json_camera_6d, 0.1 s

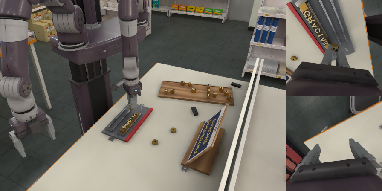R -352 160 797, 2 82 57, 69 -43 59, 94. L -52 41 1139, 1 82 58, -44 -52 74, 19. Base. Camera 751, -2 -82 -57
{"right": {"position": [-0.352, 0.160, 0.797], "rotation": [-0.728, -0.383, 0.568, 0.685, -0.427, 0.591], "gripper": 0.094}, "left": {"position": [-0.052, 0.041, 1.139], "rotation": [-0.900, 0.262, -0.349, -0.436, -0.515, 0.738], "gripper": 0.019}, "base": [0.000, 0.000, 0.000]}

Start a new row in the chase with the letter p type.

{"right": {"position": [-0.352, 0.160, 0.798], "rotation": [-0.728, -0.384, 0.568, 0.685, -0.427, 0.590], "gripper": 0.094}, "left": {"position": [-0.093, 0.068, 1.099], "rotation": [-0.727, 0.407, -0.553, -0.686, -0.406, 0.603], "gripper": 0.000}, "base": [0.000, 0.000, 0.000]}
